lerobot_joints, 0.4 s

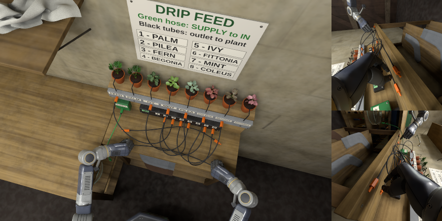R joints 49 32 -35 78 72 -73 -128, 598 -263 813, 80 6 -60, -7 100 0, 1, tips 15 35 125, 16 59 126, 6 44 74, -10 41 66, -22 39 59. L joints 37 26 -25 84 64 -74 -125, 589 209 813, 80 -8 -60, 10 99 0, 1, tips 15 -35 125, 16 -59 125, 6 -44 74, -10 -40 66, -22 -39 60. Torso joints 497. Base. Camera 345 -47 1985, 36 9 -93, 25 -97 1
{"right_j1.pos": 48.7, "right_j2.pos": 32.2, "right_j3.pos": -34.8, "right_j4.pos": 78.0, "right_j5.pos": 72.0, "right_j6.pos": -72.5, "right_j7.pos": -128.0, "right_grip.pos": 1, "right_thumb_x.pos": 14.6, "right_thumb_y.pos": 35.0, "right_thumb_z.pos": 124.7, "right_index_x.pos": 15.6, "right_index_y.pos": 58.7, "right_index_z.pos": 125.8, "right_middle_x.pos": 6.4, "right_middle_y.pos": 43.8, "right_middle_z.pos": 74.3, "right_ring_x.pos": -9.6, "right_ring_y.pos": 40.6, "right_ring_z.pos": 66.2, "right_little_x.pos": -21.6, "right_little_y.pos": 39.3, "right_little_z.pos": 59.3, "left_j1.pos": 37.2, "left_j2.pos": 26.2, "left_j3.pos": -24.5, "left_j4.pos": 83.7, "left_j5.pos": 63.9, "left_j6.pos": -74.4, "left_j7.pos": -125.4, "left_grip.pos": 1, "left_thumb_x.pos": 15.3, "left_thumb_y.pos": -34.8, "left_thumb_z.pos": 124.7, "left_index_x.pos": 15.7, "left_index_y.pos": -58.8, "left_index_z.pos": 125.4, "left_middle_x.pos": 6.1, "left_middle_y.pos": -43.6, "left_middle_z.pos": 74.5, "left_ring_x.pos": -9.7, "left_ring_y.pos": -40.3, "left_ring_z.pos": 66.2, "left_little_x.pos": -21.6, "left_little_y.pos": -39.0, "left_little_z.pos": 59.6, "t1.pos": 497.0, "forward.pos": 0.0, "left.pos": 0.0, "turn_left.pos": 0.0}

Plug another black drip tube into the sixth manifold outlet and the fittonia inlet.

{"right_j1.pos": 39.1, "right_j2.pos": 46.9, "right_j3.pos": -31.2, "right_j4.pos": 53.1, "right_j5.pos": 81.6, "right_j6.pos": -71.4, "right_j7.pos": -141.3, "right_grip.pos": 2, "right_thumb_x.pos": 14.7, "right_thumb_y.pos": 34.6, "right_thumb_z.pos": 124.8, "right_index_x.pos": 15.1, "right_index_y.pos": 58.8, "right_index_z.pos": 125.9, "right_middle_x.pos": 6.4, "right_middle_y.pos": 43.8, "right_middle_z.pos": 74.7, "right_ring_x.pos": -9.6, "right_ring_y.pos": 40.6, "right_ring_z.pos": 66.4, "right_little_x.pos": -21.6, "right_little_y.pos": 39.4, "right_little_z.pos": 59.2, "left_j1.pos": 38.9, "left_j2.pos": 37.8, "left_j3.pos": -24.0, "left_j4.pos": 65.9, "left_j5.pos": 74.8, "left_j6.pos": -80.2, "left_j7.pos": -139.8, "left_grip.pos": 2, "left_thumb_x.pos": 15.1, "left_thumb_y.pos": -34.9, "left_thumb_z.pos": 124.7, "left_index_x.pos": 15.8, "left_index_y.pos": -59.7, "left_index_z.pos": 125.5, "left_middle_x.pos": 6.0, "left_middle_y.pos": -43.6, "left_middle_z.pos": 74.9, "left_ring_x.pos": -9.7, "left_ring_y.pos": -39.6, "left_ring_z.pos": 66.2, "left_little_x.pos": -21.3, "left_little_y.pos": -38.3, "left_little_z.pos": 59.7, "t1.pos": 497.2, "forward.pos": -0.1, "left.pos": 0.0, "turn_left.pos": 0.0}
